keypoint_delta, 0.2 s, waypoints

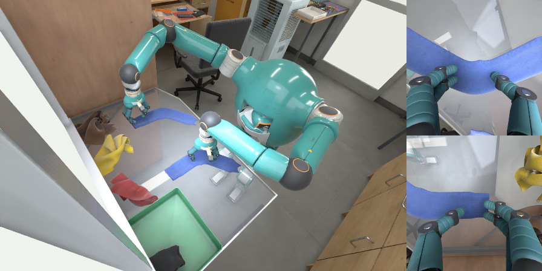R -222 690 627, 0 100 1, -76 0 -64, 34, tips 0 -26 145, 12 25 147, -12 25 146. L 83 716 445, 0 100 1, -99 0 -17, 59, tips 0 39 146, 12 -38 146, -12 -38 147. Base. Camera 1574, 9 78 62, 99 -12 0

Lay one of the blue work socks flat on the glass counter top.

R500500500495500496504500503t500503500i500497499m500498500 L500493500522500505477500497t500488500i500512501m500512500
